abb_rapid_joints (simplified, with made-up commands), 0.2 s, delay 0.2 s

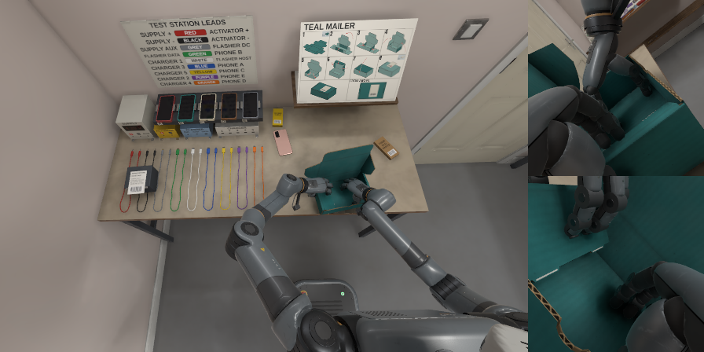R joints 13 12 -33 87 9 -55 14, 572 -63 839, 1 0 -100, 91 42 1, 67, tips 17 5 123, 27 88 125, 6 88 124, -16 88 121. L joints 60 48 -102 70 -2 32 60, 571 77 877, 7 -27 -96, -16 95 -28, 41, tips 17 -20 123, 26 -76 125, 6 -79 124, -15 -72 121. Torso joints 772. Base. Camera 191 300 1940, 41 2 -91, -2 -100 -3
T_ROB_R: MoveAbsJ [13.3,12.1,-33.3,87.3,8.8,-54.6,13.6], v10, fine, tool0;
T_ROB_R: g_MoveTo 66.9;
T_ROB_R: Set_thumb [17.0,5.0,123.5];
T_ROB_R: Set_index [27.4,88.4,124.6];
T_ROB_R: Set_middle [5.6,88.4,124.4];
T_ROB_R: Set_ring [-16.3,88.1,121.0];
T_ROB_L: MoveAbsJ [60.1,48.0,-101.9,70.0,-1.7,32.3,60.4], v10, fine, tool0;
T_ROB_L: g_MoveTo 41.2;
T_ROB_L: Set_thumb [17.1,-19.9,123.3];
T_ROB_L: Set_index [26.2,-76.4,124.7];
T_ROB_L: Set_middle [5.6,-78.9,124.3];
T_ROB_L: Set_ring [-14.8,-71.9,121.3];
Set_torso [772.4];
Set_base [0.0,0.0,0.0];

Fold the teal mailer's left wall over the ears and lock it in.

T_ROB_R: MoveAbsJ [12.8,12.1,-33.4,86.6,8.4,-53.0,13.7], v30, fine, tool0;
T_ROB_R: g_MoveTo 66.1;
T_ROB_R: Set_thumb [18.6,6.5,123.6];
T_ROB_R: Set_index [27.3,88.6,124.5];
T_ROB_R: Set_ring [-16.4,88.0,121.0];
T_ROB_L: MoveAbsJ [65.8,46.8,-109.4,72.4,-6.2,23.8,66.9], v150, fine, tool0;
T_ROB_L: g_MoveTo 37.0;
T_ROB_L: Set_thumb [17.1,-24.1,123.4];
T_ROB_L: Set_index [26.2,-77.4,124.7];
T_ROB_L: Set_middle [5.6,-78.6,124.5];
T_ROB_L: Set_ring [-14.9,-71.6,121.3];
